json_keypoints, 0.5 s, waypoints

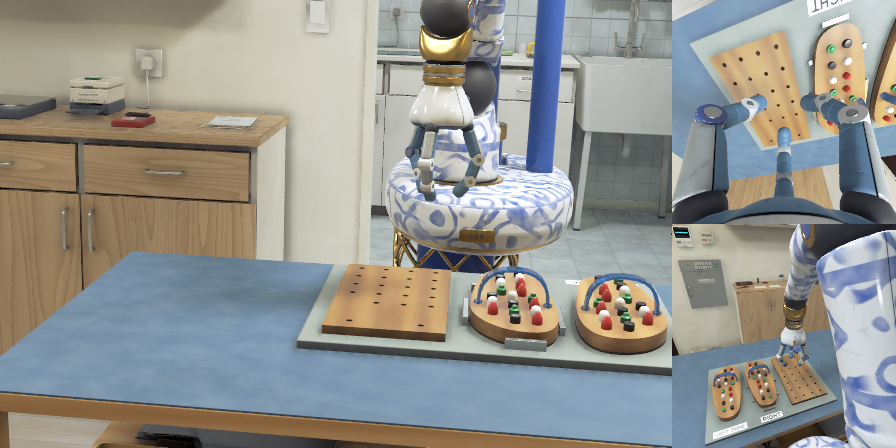R 464 -26 970, 1 0 -100, 73 69 1, 45, tips 0 -31 147, 26 15 146, -26 15 147. Base. Camera 1938 19 1269, -96 -13 -24, -14 99 3
{"arm": {"points": [462.6, -25.7, 1089.7, 440.7, -48.2, 969.4, 487.8, -3.7, 970.0], "thumb": [0.0, -30.7, 146.6], "index": [26.5, 14.6, 146.1], "middle": [-26.1, 15.3, 146.7]}, "base": [0.0, 0.0, 0.000]}

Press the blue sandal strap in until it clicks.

{"arm": {"points": [393.2, -101.0, 1097.5, 366.6, -118.2, 977.3, 422.0, -84.0, 977.8], "thumb": [0.0, -30.7, 146.1], "index": [26.6, 14.7, 146.1], "middle": [-26.1, 15.5, 146.6]}, "base": [-0.1, 0.0, 0.000]}
